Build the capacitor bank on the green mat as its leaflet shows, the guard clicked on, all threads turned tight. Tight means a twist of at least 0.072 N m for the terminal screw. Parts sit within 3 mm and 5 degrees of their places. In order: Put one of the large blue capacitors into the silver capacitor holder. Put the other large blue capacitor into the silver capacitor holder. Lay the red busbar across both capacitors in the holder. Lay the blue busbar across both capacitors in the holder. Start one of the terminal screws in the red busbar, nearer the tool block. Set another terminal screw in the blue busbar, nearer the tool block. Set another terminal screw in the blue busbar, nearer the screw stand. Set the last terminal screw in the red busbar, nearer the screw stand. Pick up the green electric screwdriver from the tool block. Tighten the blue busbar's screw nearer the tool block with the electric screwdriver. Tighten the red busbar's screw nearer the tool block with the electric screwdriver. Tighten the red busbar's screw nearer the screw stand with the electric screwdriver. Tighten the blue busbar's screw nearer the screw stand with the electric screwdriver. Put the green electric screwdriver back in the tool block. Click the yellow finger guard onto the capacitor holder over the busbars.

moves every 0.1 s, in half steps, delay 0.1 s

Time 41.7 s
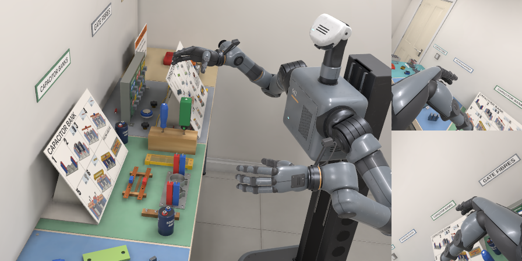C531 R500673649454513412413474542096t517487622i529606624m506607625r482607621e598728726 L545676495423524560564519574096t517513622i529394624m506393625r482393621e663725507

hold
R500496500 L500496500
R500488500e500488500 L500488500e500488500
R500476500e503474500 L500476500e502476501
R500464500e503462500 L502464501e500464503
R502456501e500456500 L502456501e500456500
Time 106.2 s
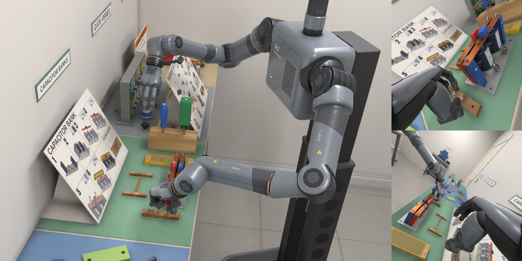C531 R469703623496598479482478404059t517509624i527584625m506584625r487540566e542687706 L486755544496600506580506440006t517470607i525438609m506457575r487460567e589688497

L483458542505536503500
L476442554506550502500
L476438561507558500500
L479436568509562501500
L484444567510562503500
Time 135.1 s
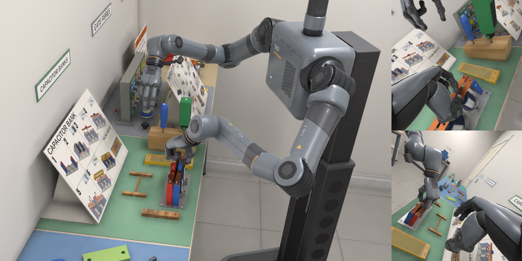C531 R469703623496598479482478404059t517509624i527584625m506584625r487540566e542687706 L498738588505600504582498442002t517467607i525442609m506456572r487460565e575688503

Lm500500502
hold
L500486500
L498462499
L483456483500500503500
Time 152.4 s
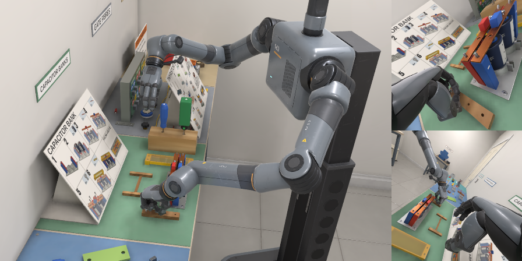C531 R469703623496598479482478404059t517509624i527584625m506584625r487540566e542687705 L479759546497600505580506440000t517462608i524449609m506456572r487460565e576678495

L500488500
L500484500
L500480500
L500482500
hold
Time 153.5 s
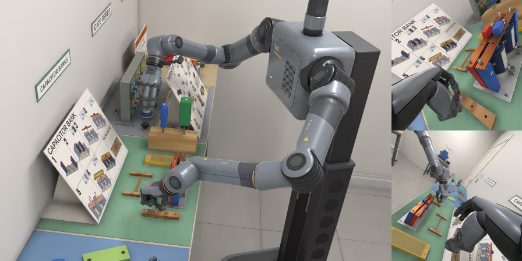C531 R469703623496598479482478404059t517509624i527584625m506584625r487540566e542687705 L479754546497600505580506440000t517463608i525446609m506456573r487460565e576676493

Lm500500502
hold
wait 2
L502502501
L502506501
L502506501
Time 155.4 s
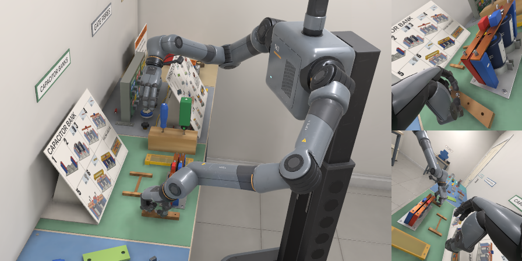C531 R469703623496598479482478404059t517509624i527584625m506584625r487540566e542687705 L479759545496600506580507440006t517470608i525438609m506456575r487460566e576678495

hold
Lt500493500i499505500
hold
hold
Li499505500
Lt500498500i499505500
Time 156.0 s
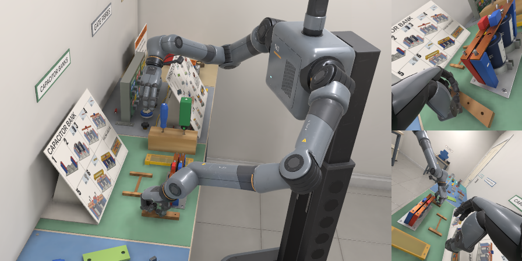C531 R469703623496598479482478404059t517509624i527584625m506584625r487540566e542687705 L479759545496600506580507440000t517463608i525442609m506456575r487460566e576678495

Lt500501500i500501500
Li500500499m500500499
Lt501501499m500500498r500500499
Lt501499499i500502499r500500498
Lm500500498
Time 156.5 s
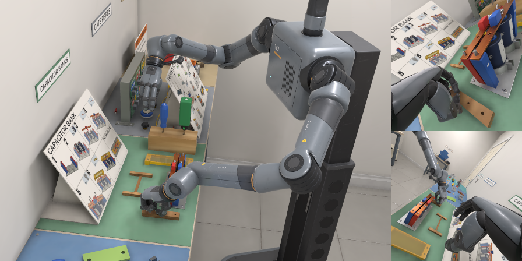C531 R469703623496598479482478404059t517509624i527584625m506584625r487540566e542687705 L479759545496600506580507440000t517464608i525444609m506456574r487460566e576678495

hold
hold
L500498500
L500496500
L500494500
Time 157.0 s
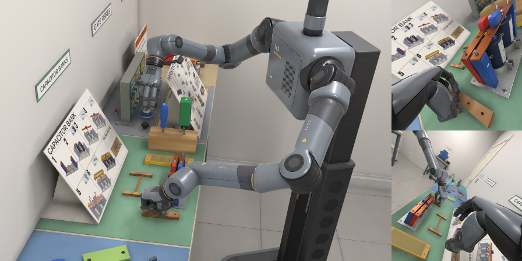C531 R469703623496598479482478404059t517509624i527584625m506584625r487540566e542687705 L479759545496600506580506440000t517464607i525445609m506456572r487460565e576678494

L500490500
L500484500
L500480500
L500482500
L500490500
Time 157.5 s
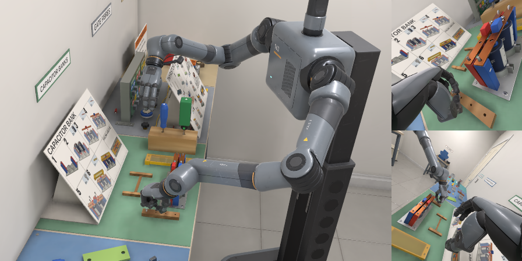C531 R469703623496598479482478404059t517509624i527584625m506584625r487540566e542687705 L479755545496600506580507440000t517464607i525445609m506456572r487460565e576676493

hold
hold
L505474506500494500500
L511446513498488499500
L517424522500482497500
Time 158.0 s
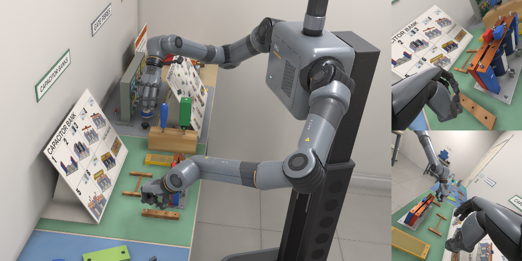C531 R468703622496598479482479404059t517509624i527584625m506584625r487540566e542687705 L480751546496600505581506442000t517464607i525445609m506456572r487460565e577676492

L522416531501476496500
L528420540501472496500
L535436547499468494500
L538460554499466494500
L542480559502466494500
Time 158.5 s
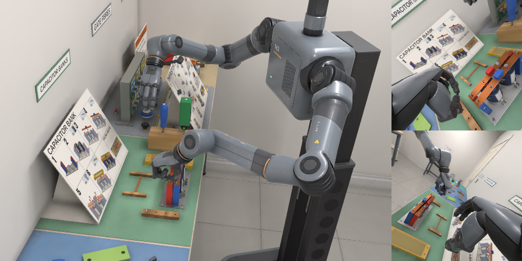C531 R469703623496598479482478404059t517509624i527584625m506584625r487540566e542687705 L488731556499600505593502464000t517464607i525445609m506456572r487460564e584676490

L542496559502466494500
L540508555499466494500
L527522538500476497500
L515532520501486498500
L505524506501494498500
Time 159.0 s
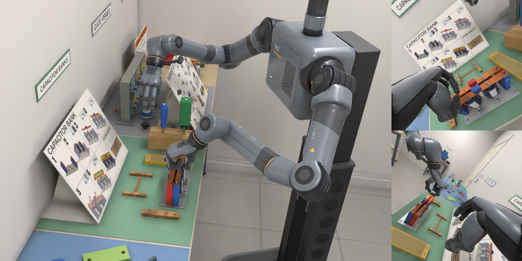C531 R469703623496598479482478404059t517509624i527584625m506584625r487540566e542687705 L497731568502600506599499490000t517464607i525445609m506456572r487460564e585687498

hold
L500502500
hold
hold
hold
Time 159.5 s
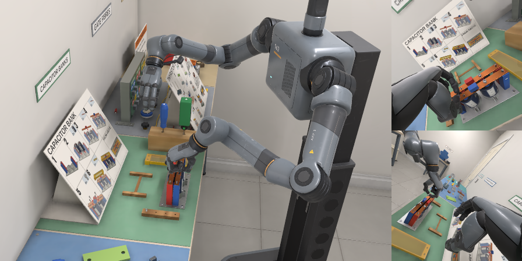C531 R469703623496598479482478404059t517509624i527584625m506584625r487540566e542687705 L497735569503600506600498493000t517464607i525445609m506456572r487460564e585689499

hold
L500502503
L501504508498498499500
L501504513e489500505
L499504512e490500503
L499504504
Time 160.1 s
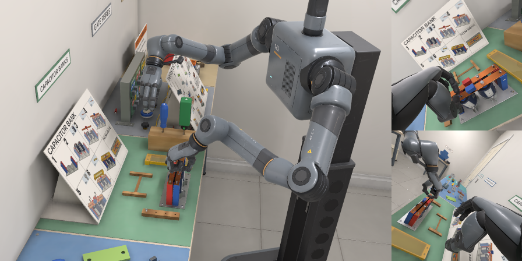C531 R469703623496598479482478404059t517509624i527584625m506584625r487540566e542687705 L497735571503600505600497493000t517464607i525445609m506456572r487460564e584689500

L500504500
L500504500
L500504500
L500504500
L500504500
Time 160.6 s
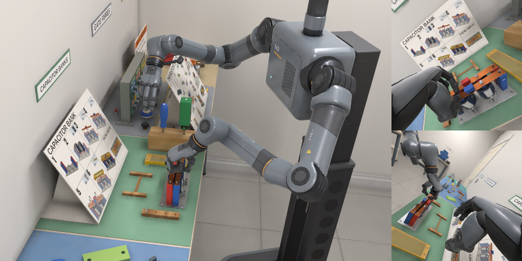C531 R469703622496598479482478404059t517509624i527584625m506584625r487540566e542687705 L497736571503600506600497493000t517464607i525445609m506456572r487460564e584690500

hold
hold
hold
hold
hold
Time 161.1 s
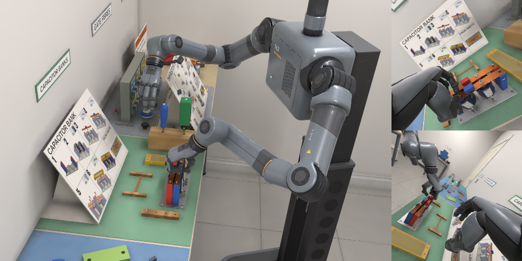C531 R469703623496598479482478404059t517509624i527584625m506584625r487540566e542687705 L497737571503600506600497493000t517464607i525445609m506456572r487460564e584690500

hold
hold
L500502500
L498504499
L500504500
L500504500
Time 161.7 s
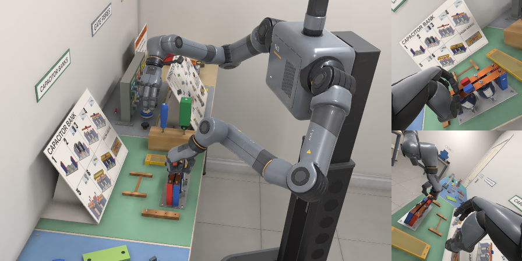C531 R469703623496598479482478404059t517509624i527584625m506584625r487540566e542687705 L497737571503600506600497493000t517464607i525445609m506456572r487460564e584690500

hold
hold
hold
hold
hold
L500498497
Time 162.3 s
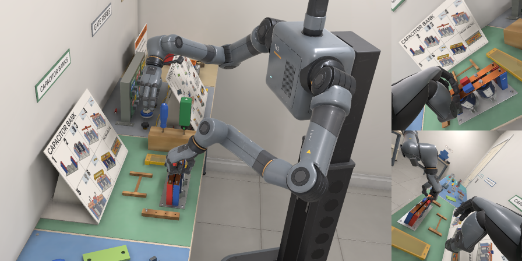C531 R469703623496598479482478404059t517509624i527584625m506584625r487540566e542687705 L497738571503600506600497493000t517464607i525445609m506456572r487460564e584690501

L498498496
hold
L500502500
hold
L500504500
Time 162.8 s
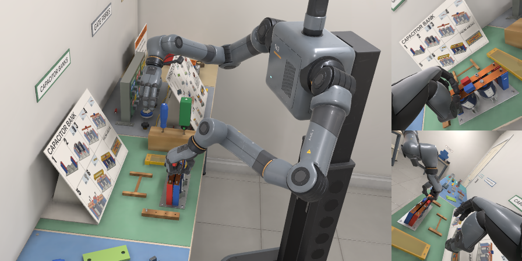C531 R469703623496598479482478404059t517509624i527584625m506584625r487540566e542687705 L497738571503600506600497493000t517464607i525445609m506456572r487460564e584690500

L500504500
hold
Lt500499500
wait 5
Lt500501500i500501500
Li500499500
Lt500502500i500498500
Lt500503500i500497500
L500500500t500505500i501494500m500500501r500500501
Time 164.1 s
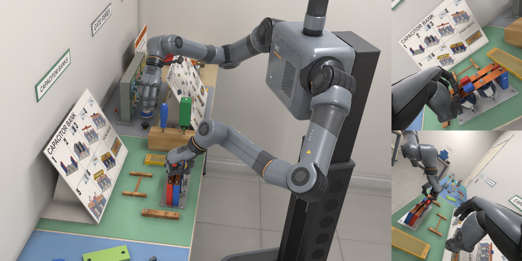C531 R469703623496598479482478404059t517509624i527584625m506584625r487540566e542687705 L497739571503600506600497493000t517465607i525444609m506456572r487460564e584690501

Lt500504500m500500502
Lr500500502
L500500500
Lm500500501
L500494500
L500480500
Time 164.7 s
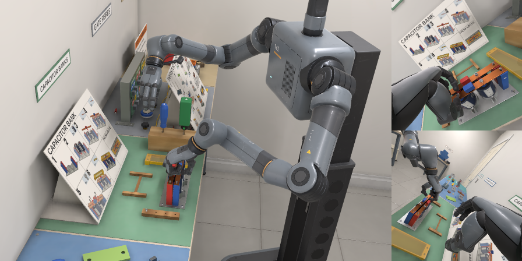C531 R469703623496598479482478404059t517509624i527584625m506584625r487540566e542687705 L497739571503600506600497493006t517470607i525438609m506456574r487460566e584690501

L500478500
hold
L500496500
hold
hold
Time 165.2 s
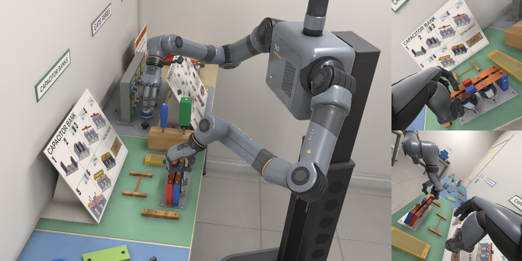C531 R469703623496598479482478404059t517509624i527584625m506584625r487540566e542687705 L497735571503600506600497493006t517470607i525438609m506456575r487460566e583689500

hold
L481488482499512502500t500499500
L461478462500524503500
L448480449500530503500
L443492442499534504500
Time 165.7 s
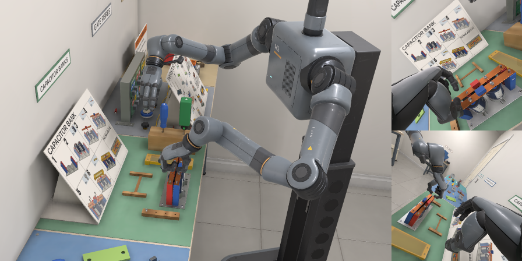C531 R469703623496598479482478404059t517509624i527584625m506584625r487540566e542687705 L493733567502600505599498484005t517469608i525438609m506456575r487460566e582686497

L441518441501538506500
L443548445501538506500
L449572451501534506500
L455582456501530506500e463488511
L464576465501526506500
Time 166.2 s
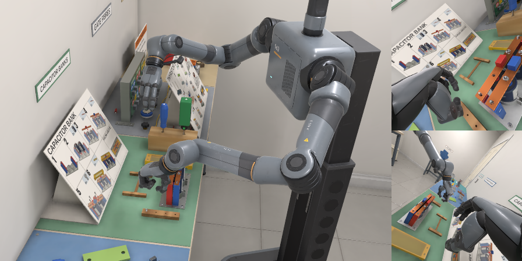C531 R469703623496598479482478404059t517509624i527584625m506584625r487540566e542687705 L476744551499600505587503450005t517469607i525438609m506456575r487460566e576677494

L472560470501520506500
L486534485500512503500
L496510495
hold
hold
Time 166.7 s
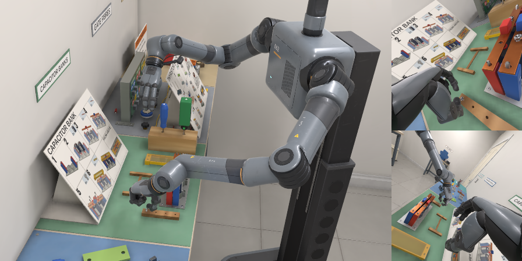C531 R469703623496598479482479404059t517509624i527584625m506584625r487540566e542687705 L471755546497600506580506440005t517469607i525438609m506456575r487460566e569676497

hold
hold
hold
L503510500
L506520499
L504524498
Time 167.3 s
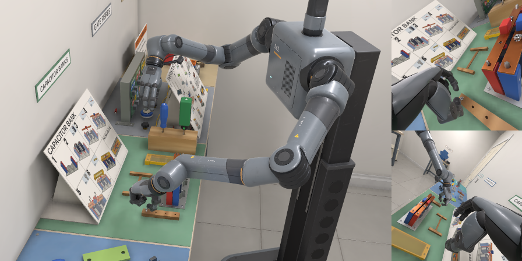C531 R469703623496598479482479404059t517509624i527584625m506584625r487540566e542687705 L471755547497600505580506440005t517469607i525438609m506456575r487460566e569676497

L502518497
L501510498
L500504500
hold
hold
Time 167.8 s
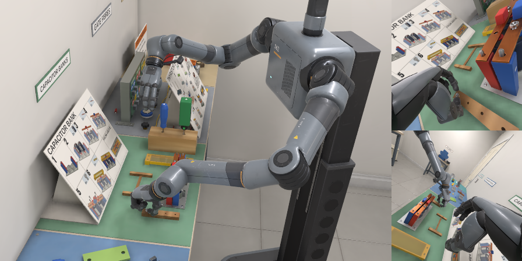C531 R469703623496598479482478404059t517509624i527584625m506584625r487540566e542687705 L471759546497600505580506440005t517469607i525438609m506456575r487460566e569678498

Lt500498500i500502500
Lt500496500i500505500
Lt500496500
Lt500496500i500505500
Lt500497500i500505500
Lt500497500i500505500
Lt500501500i500501500
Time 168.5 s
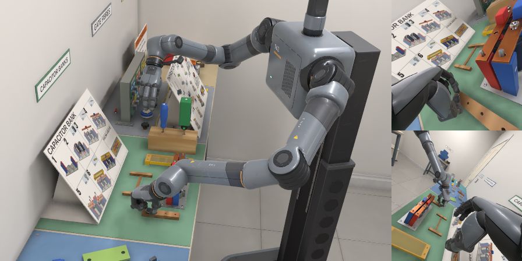C531 R469703623496598479482478404059t517509624i527584625m506584625r487540566e542687705 L471759546496600505580506440000t517464608i525444609m506456575r487460566e569678498

Lt500501499i500501499m500500499r500500499
Lm500500498
Lt501499499i500502499r500500498
Lt500498500m500500498
hold
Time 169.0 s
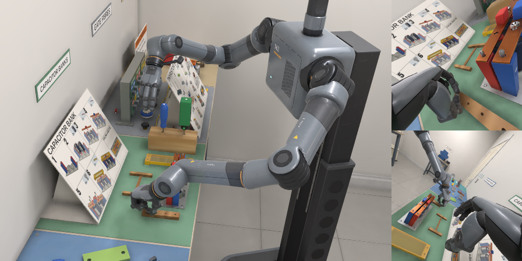C531 R469703623496598479482478404059t517509624i527584625m506584625r487540566e542687705 L471759546496600505580506440000t517465607i525445609m506456574r487460566e569678498

hold
L500498500
L500496500
L500492500
L500486500
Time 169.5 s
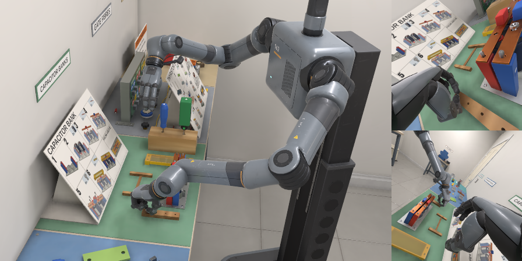C531 R469703623496598479482478404059t517509624i527584625m506584625r487540566e542687705 L471759546497600505580506440000t517464608i525445609m506456572r487460565e569678498

L500480500
L500480500
L500486500
hold
hold
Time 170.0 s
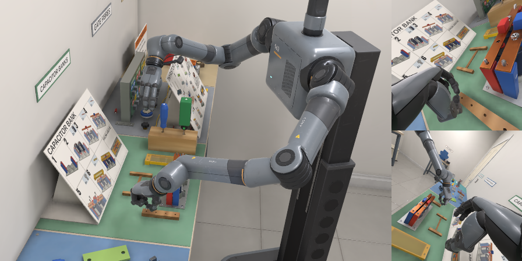C531 R469703623496598479482478404059t517509624i527584625m506584625r487540566e542687705 L472755546496600505580506440000t517464608i525445609m506456572r487460565e570676497

hold
L505472506
L514440515500498500500
L521416522500494497500
L529408532499492494500
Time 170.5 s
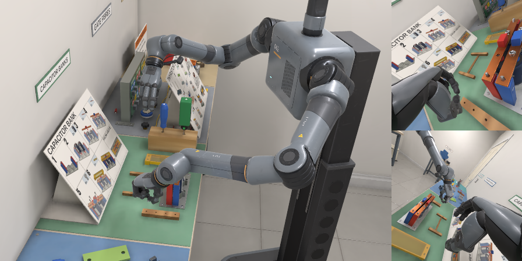C531 R468703623496598479482479404059t517509624i527584625m506584625r487540566e542687705 L473748548496600505580506441000t517464608i525446609m506456572r487460565e571674494

L540416548499490494500
L551438563499490494500
L560468574500488493500
L562494575499488492500
L546520557499490494500
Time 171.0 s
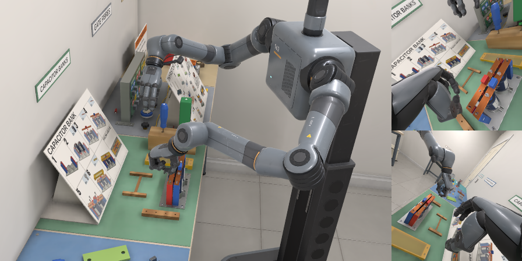C531 R469703623496598479482478404059t517509624i527584625m506584625r487540566e542687705 L487730563502600504586500450000t517464608i525446609m506456572r487460564e576672491

L524534532500494497500
L511528513
hold
hold
hold
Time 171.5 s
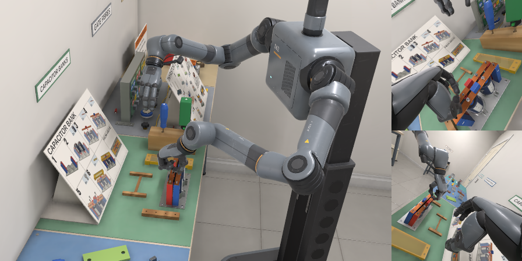C531 R469703623496598479482478404059t517509624i527584625m506584625r487540566e542687705 L492735570504600504588498453000t517464608i525446609m506456572r487460564e578678494

hold
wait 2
L499504504
L499506509
L499508512498500499500
L497508510
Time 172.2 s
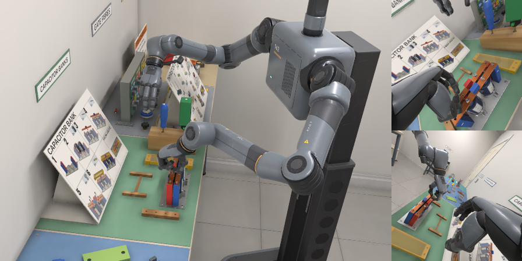C531 R469703622496598479482479404059t517509624i527584625m506584625r487540566e542687705 L492735570504600504588498453000t517464608i525446609m506456572r487460564e577679494

L498506506
L499504502
L500504500
L500504500
L500504500
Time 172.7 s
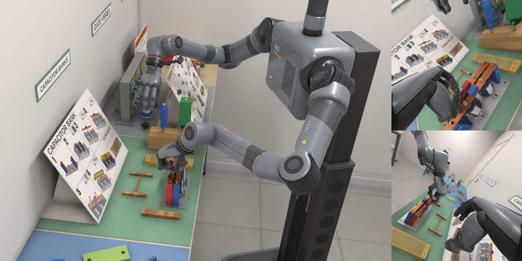C531 R469703623496598479482478404059t517509624i527584625m506584625r487540566e542687705 L491737572504600503588498453000t517464608i525446609m506456572r487460564e576680496

L500504500
hold
hold
hold
hold
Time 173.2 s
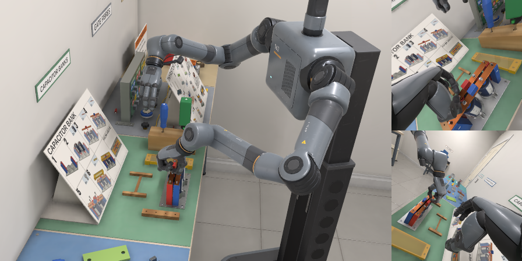C531 R469703623496598479482478404059t517509624i527584625m506584625r487540566e542687705 L491738572504600503588498453000t517464608i525446609m506456572r487460564e576680496

hold
hold
L498500499
L498502499
L500504500
hold
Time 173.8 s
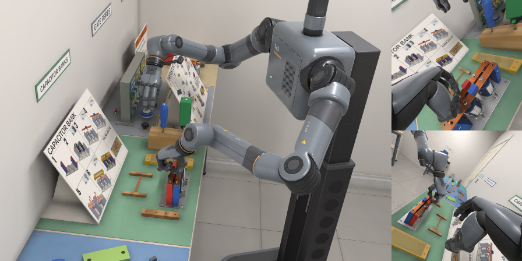C531 R469703623496598479482478404059t517509624i527584625m506584625r487540566e542687705 L491738572504600503588498453000t517464608i525446609m506456572r487460564e576680496

L500504500
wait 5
Lt500499500i500501500
Lt501500500i500501500
Lt500501500i500499500
Lt500502500i500498500
Lt499503500i500497500
Lt500506500i501493500m500500501r500500501
Lt500504500m500500502
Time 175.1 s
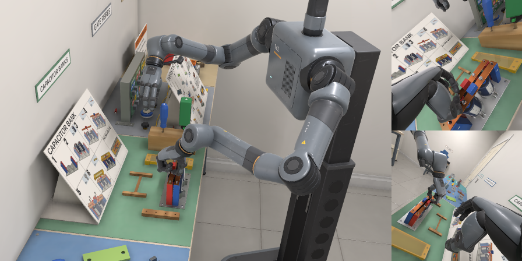C531 R469703623496598479482478404059t517509624i527584625m506584625r487540566e542687705 L491739572504600503588498453000t517465608i525444609m506456572r487460564e576680496

Lr500500502
Lm500500502
hold
L500490500e496488495
L500470500
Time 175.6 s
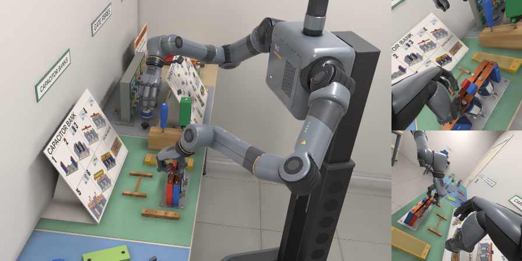C531 R469703623496598479482478404059t517509624i527584625m506584625r487540566e542687705 L491739572504600503588498453006t517470608i525438609m506457575r487460566e576680496

L500456500
L502452501
L500462500
L500482500
hold
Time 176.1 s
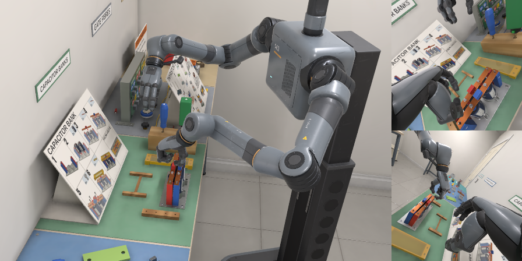C531 R469703623496598479482478404059t517509624i527584625m506584625r487540566e542687705 L491728572504600503588498453006t517470608i525438609m506456575r487460566e575676494

L500500500
hold
Lt500500501i500499502m500500501
Lt500507508i501490510m500499511
Lt500522515i502473516m500490531
Lt500536514i503463512m500462546
Lt501535507i503468504m500440538
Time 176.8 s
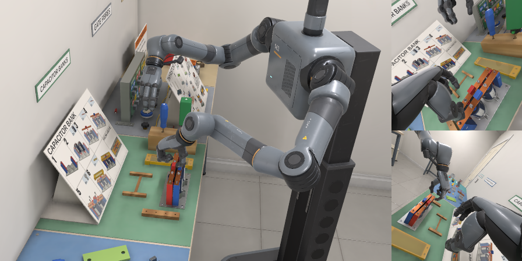C531 R469703623496598479482478404059t517509624i527584625m506584625r487540566e542687705 L491728572504600503588498453030t516483620i527419624m506453596r487460566e575675494

Lt501523499i502484499m500453519
Li501493498m500471502
Lm500488499
hold
Lm500496500
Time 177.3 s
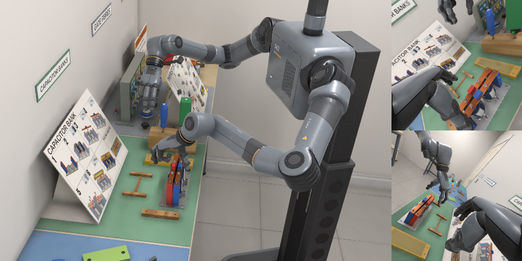C531 R469703623496598479482478404059t517509624i527584625m506584625r487540566e542687705 L491728572504600503588498453096t517512622i529396624m506395625r487460566e575675494

hold
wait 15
R503482524500504500500 L503478524502510501500t500489502i500504501m500504500
R504464550500510500500 L507456549505522503500t500483502i499510501m500510500
R506452568498516499500 L512440570504532505500t500483501i499510500m500512500
R508450575498518499500 L512432580503536507500t500488500i499508499m500512500
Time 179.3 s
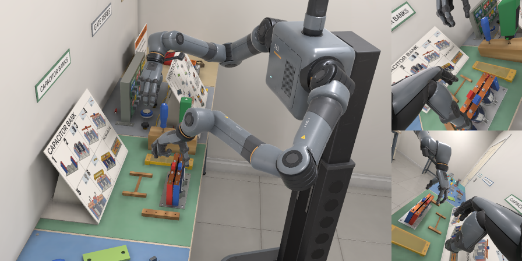C531 R469699627495598479478479405059t517509624i527584625m506584625r487540566e544686708 L492724576503600504584500446089t517504623i528401626m506397625r487460566e572674494

R509454567500516497500 L513428582505538506500t500495500i499508499m500512500
R505464552501512498500 L512430580505538506500t500496500i500501500m500503500
R500480527 L511434579505540506500t499499500i500505500m500505500
L512438584507540505500
R498500499 L513450592508542506500
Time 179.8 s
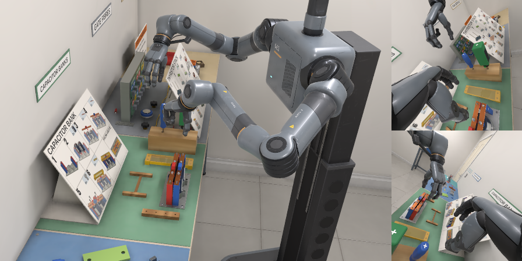C531 R470689643493598479466478408059t517509624i527584625m506584625r487540566e551682715 L495705598499600507559507420065t517492624i527410625m506410625r487460566e560668499

L514464598508546506500
L516482602509546504500
L515494604509546504500
L515502604509548504500
L514506601509546504500
